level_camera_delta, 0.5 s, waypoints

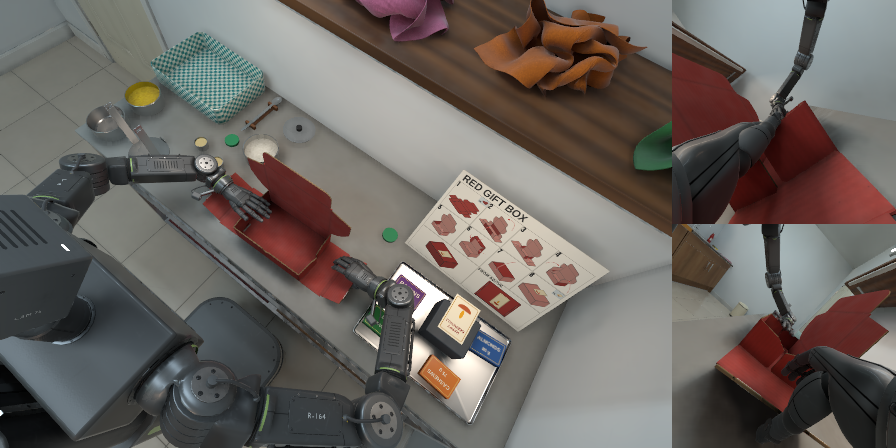R 102 929 248, -32 91 27, -69 -42 59, 65, tips 13 1 106, 17 78 106, 3 79 105, -11 78 102, -23 79 90. L -192 952 433, 40 81 -42, -73 57 39, 23, tips 45 -87 62, 22 -117 86, 4 -129 85, -15 -122 82, -34 -103 72. Base. Camera 967, 8 91 41, 100 -8 0

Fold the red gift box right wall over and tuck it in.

R453457530511490514479t501516500i500491500m500494500r500495500l500495501 L500509498499500502503t499502504i500497496m500500500r500501501l499503503 B500500500
